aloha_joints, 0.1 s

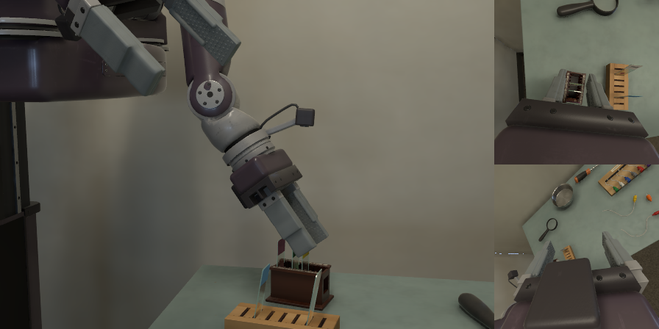R joints 54 -3 35 140 -50 -41 28, 324 -364 307, 72 -13 -69, -39 -89 -24, 94. L joints -51 31 73 59 57 -26 156, 407 -105 84, 59 -14 -79, -24 -97 -1, 40. Torso joints 864. Camera 470 -860 292, -19 97 -15, 98 19 0
[-0.884, 0.539, 1.281, 1.030, 0.994, -0.455, 2.725, 0.43, 0.948, -0.058, 0.605, 2.446, -0.878, -0.715, 0.493, 1.00, 0.864]

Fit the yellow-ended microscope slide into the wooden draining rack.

[-0.880, 0.536, 1.286, 1.029, 0.983, -0.452, 2.725, 0.38, 0.948, -0.058, 0.605, 2.446, -0.878, -0.715, 0.493, 1.00, 0.864]
